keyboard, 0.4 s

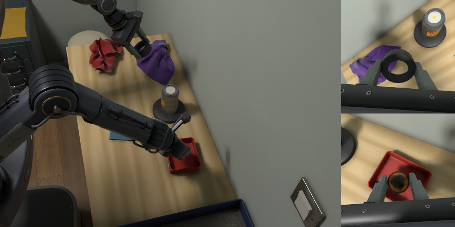R 86 1030 704, 40 83 38, 69 0 -72, 41. L -55 904 1029, 52 85 4, -36 27 -89, 59. Base. Camera 1917, 4 77 63, 100 -5 0

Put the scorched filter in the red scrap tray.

R> f19 w1 l1 x4 L> x10
